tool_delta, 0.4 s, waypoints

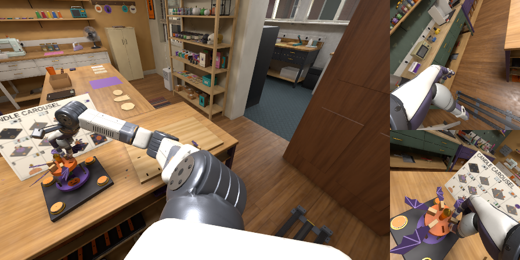R -527 464 439, -4 99 -13, -95 0 30, 7, tips 15 31 124, 15 61 126, 7 45 63, -10 43 56, -21 41 51. L -549 329 -314, 0 100 0, 99 0 -16, 96, tips 15 12 123, 21 -106 124, 4 -106 125, -13 -107 122, -28 -104 102. Base. Head -81 37. Camera 630, 0 61 80, 100 0 0

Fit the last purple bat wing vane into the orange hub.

R501500496500500500501t500500500i500501500m499498508r500497509l500498505 L500500501 B500500500 E501500
